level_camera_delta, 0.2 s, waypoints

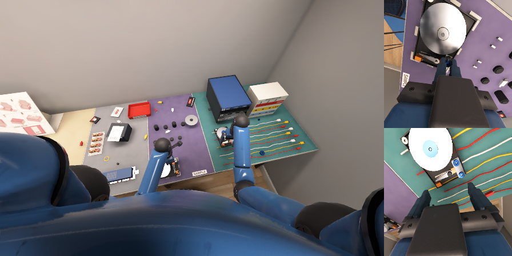R 243 747 362, -1 100 0, 100 1 -6, 94. L -136 777 248, 0 100 0, -46 0 89, 14. Base. Camera 821, 0 85 53, 100 0 0

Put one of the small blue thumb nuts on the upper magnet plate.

R500500500 L499502501499500501494 B500500500
